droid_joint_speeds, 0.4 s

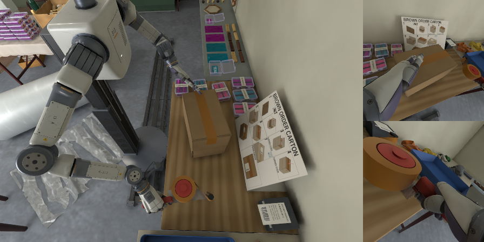R joints -47 53 8 101 -12 -40 106, 302 -577 836, 20 -6 -98, 57 -80 17, 0, tips 49 70 102, 16 34 80, 5 31 78, -8 25 75, -17 24 74. L joints 31 23 -62 128 23 -75 94, 378 -95 1064, -19 -68 -71, -98 5 21, 30, tips 56 -104 74, 27 -144 96, 4 -154 102, -18 -145 97, -40 -123 85. Torso joints 853. Base. Camera 433 -711 1719, -5 56 -82, 100 3 -5

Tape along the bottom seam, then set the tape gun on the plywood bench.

[0.11, -0.21, -0.11, -0.23, -0.23, -0.16, 0.04, 1.00, 0.000, 0.000, 0.000, 0.000, 0.000, 0.000, 0.000, 0.000, 0.000, 0.000, 0.000, 0.000, 0.000, 0.000, 0.000, -0.51, 0.40, 0.54, -0.23, 0.21, 1.22, 0.21, 0.69, 0.000, 0.000, 0.000, 0.000, 0.000, 0.000, 0.000, 0.000, 0.000, 0.000, 0.001, 0.003, 0.000, 0.000, 0.000, -0.002, 0.000, 0.000, 0.000]
